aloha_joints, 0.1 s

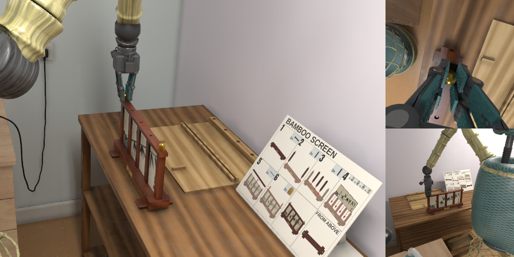R joints 141 14 10 118 -37 -30 -12, 647 -219 225, 0 0 -100, 70 -71 0, 13. Torso joints 738. Base. Camera -718 -955 849, 85 30 -43, 37 -92 10
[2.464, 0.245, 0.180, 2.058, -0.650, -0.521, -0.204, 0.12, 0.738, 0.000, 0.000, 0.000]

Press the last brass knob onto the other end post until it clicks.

[2.438, 0.239, 0.176, 2.050, -0.654, -0.505, -0.202, 0.00, 0.737, 0.000, 0.000, 0.000]
